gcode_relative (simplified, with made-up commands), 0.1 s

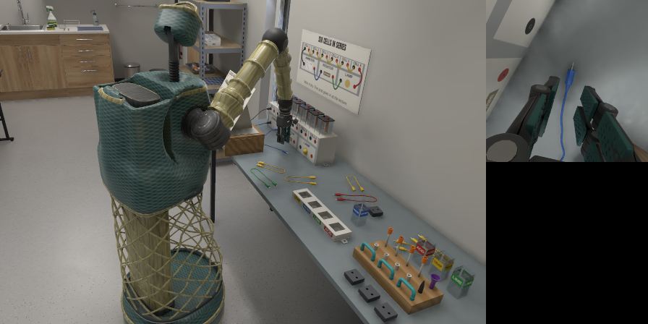R 768 -26 77, -1 -7 -100, -100 6 0, 32. Base. Camera -785 -1295 957, 62 64 -46, 73 -68 5

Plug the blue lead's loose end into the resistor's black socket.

G91 G1 X-1.0 Y1.9 Z-11.9 A0.0 B0.0 C1.5 S31.6
